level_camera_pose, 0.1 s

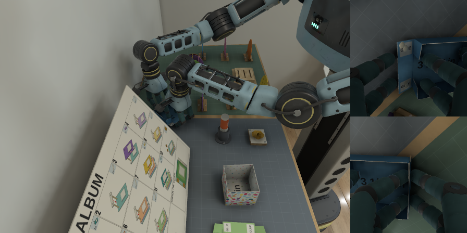R -100 579 635, 11 98 -13, -66 18 73, 0, tips 19 -5 131, 19 8 131, -19 8 130, -19 -6 131. L -40 570 566, -12 98 15, -64 -19 74, 32, tips 19 24 131, 19 -24 131, -19 -24 131, -19 24 131. Base. Camera 600, -6 71 70, 100 8 0
R475645409511598487434518573000t500500500i500500500m500500500r500500500 L490642391488598515436481574032t500500500i500500500m500500500r500500500 B500500500

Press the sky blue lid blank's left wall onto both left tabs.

Rt500504498i500494497m500495498r500503499 L489643392488598515436481575032
